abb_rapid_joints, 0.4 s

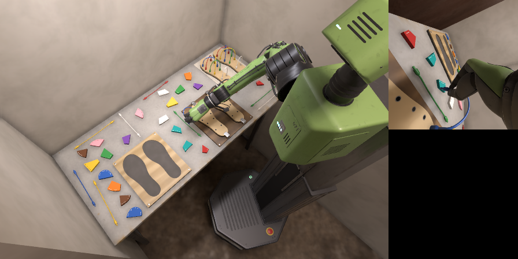R joints -40 44 100 3 -2, 331 -369 71, 52 -29 -80, 72 66 23, 0, tips 15 36 124, 17 52 126, 7 44 67, -10 41 59. Torso joints 846. Base. Camera 451 259 1105, -12 -48 -87, -97 22 1
MoveAbsJ [-40.4,44.1,100.3,3.1,-1.9], vmax, fine, tool0;
g_MoveTo 0.0;
Set_thumb [15.1,36.4,124.5];
Set_index [16.5,51.8,125.6];
Set_middle [6.7,43.8,66.6];
Set_ring [-9.7,41.4,59.2];
Set_torso [846.5];
Set_base [0.0,0.0,0.0];

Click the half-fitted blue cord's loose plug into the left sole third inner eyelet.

MoveAbsJ [-46.9,46.9,95.6,21.3,-15.1], vmax, fine, tool0;
g_MoveTo 0.5;
Set_thumb [15.0,42.9,122.5];
Set_index [17.4,44.2,122.9];
Set_middle [6.7,43.8,67.4];
Set_ring [-9.7,41.4,59.1];
